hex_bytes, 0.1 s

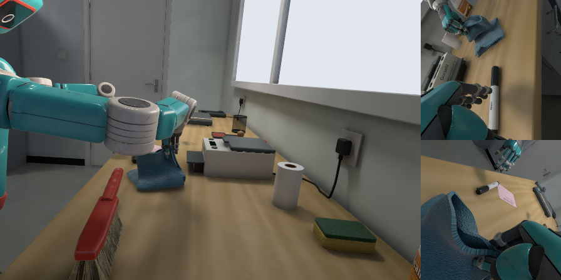R -101 211 689, 0 100 0, -36 0 93, 2, tips 11 22 83, 14 34 83, 2 34 85, -8 30 81, -18 30 72. L -305 225 894, 0 100 0, -83 0 56, 63, tips 10 8 81, 14 -68 82, 3 -70 83, -9 -70 81, -18 -67 68. Camera 287, 2 22 97, 100 -9 0

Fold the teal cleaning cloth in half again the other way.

7FE7BC7E67E2809803FFF800800800800800800800800800800800800800800800800800800800800800000800800800800800800800800800800800800800800800
